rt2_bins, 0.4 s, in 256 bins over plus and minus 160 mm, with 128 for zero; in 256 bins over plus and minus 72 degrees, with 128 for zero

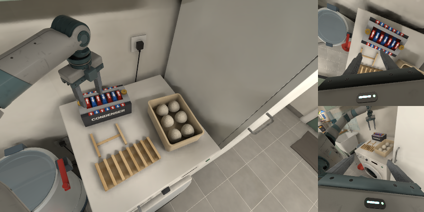R 362 -314 341, 23 87 -43, 85 -40 -34, 128. L 642 436 197, 0 0 -100, 83 -55 0, 71. Base. Camera 241 261 701, 59 -14 -79, -4 -99 14

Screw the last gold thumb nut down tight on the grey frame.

1 128 128 128 128 128 128 0 128 128 128 128 128 128 115 128 128 128
